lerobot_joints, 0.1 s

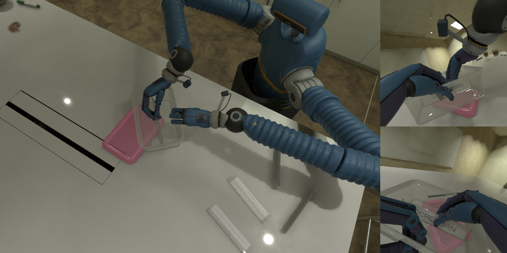R joints 120 13 -88 95 -114 66 -78, 738 258 1154, 13 50 -85, 99 -3 13, 3, tips 14 35 144, 23 54 143, 6 52 143, -11 51 138. L joints 0 117 22 129 43 -21 106, 665 281 1171, 50 -51 -70, -83 -5 -56, 1, tips 15 -34 144, 24 -50 142, 6 -48 142, -10 -47 138. Torso joints 237. Camera 752 733 1974, -14 -43 -89, -97 25 3
{"right_j1.pos": 120.1, "right_j2.pos": 13.2, "right_j3.pos": -87.6, "right_j4.pos": 95.1, "right_j5.pos": -114.1, "right_j6.pos": 66.1, "right_j7.pos": -78.0, "right_grip.pos": 3, "right_thumb_x.pos": 14.5, "right_thumb_y.pos": 34.7, "right_thumb_z.pos": 143.9, "right_index_x.pos": 22.7, "right_index_y.pos": 54.3, "right_index_z.pos": 142.5, "right_middle_x.pos": 6.4, "right_middle_y.pos": 51.8, "right_middle_z.pos": 142.7, "right_ring_x.pos": -10.9, "right_ring_y.pos": 50.5, "right_ring_z.pos": 137.6, "left_j1.pos": 0.0, "left_j2.pos": 117.4, "left_j3.pos": 21.6, "left_j4.pos": 129.0, "left_j5.pos": 43.0, "left_j6.pos": -21.4, "left_j7.pos": 106.5, "left_grip.pos": 1, "left_thumb_x.pos": 15.5, "left_thumb_y.pos": -33.8, "left_thumb_z.pos": 143.7, "left_index_x.pos": 23.6, "left_index_y.pos": -50.4, "left_index_z.pos": 142.2, "left_middle_x.pos": 6.3, "left_middle_y.pos": -48.4, "left_middle_z.pos": 142.3, "left_ring_x.pos": -10.1, "left_ring_y.pos": -46.5, "left_ring_z.pos": 137.8, "t1.pos": 237.2}

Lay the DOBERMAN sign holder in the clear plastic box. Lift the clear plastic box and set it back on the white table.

{"right_j1.pos": 120.1, "right_j2.pos": 13.2, "right_j3.pos": -87.6, "right_j4.pos": 95.1, "right_j5.pos": -114.1, "right_j6.pos": 66.1, "right_j7.pos": -78.0, "right_grip.pos": 4, "right_thumb_x.pos": 14.7, "right_thumb_y.pos": 35.6, "right_thumb_z.pos": 143.9, "right_index_x.pos": 22.6, "right_index_y.pos": 54.7, "right_index_z.pos": 142.2, "right_middle_x.pos": 6.4, "right_middle_y.pos": 53.8, "right_middle_z.pos": 142.6, "right_ring_x.pos": -10.9, "right_ring_y.pos": 52.5, "right_ring_z.pos": 137.6, "left_j1.pos": -0.1, "left_j2.pos": 117.2, "left_j3.pos": 21.7, "left_j4.pos": 129.0, "left_j5.pos": 42.8, "left_j6.pos": -21.5, "left_j7.pos": 106.5, "left_grip.pos": 0, "left_thumb_x.pos": 16.9, "left_thumb_y.pos": -50.9, "left_thumb_z.pos": 141.7, "left_index_x.pos": 21.1, "left_index_y.pos": -39.4, "left_index_z.pos": 136.9, "left_middle_x.pos": 6.2, "left_middle_y.pos": -46.6, "left_middle_z.pos": 141.6, "left_ring_x.pos": -9.9, "left_ring_y.pos": -44.0, "left_ring_z.pos": 136.7, "t1.pos": 237.3}
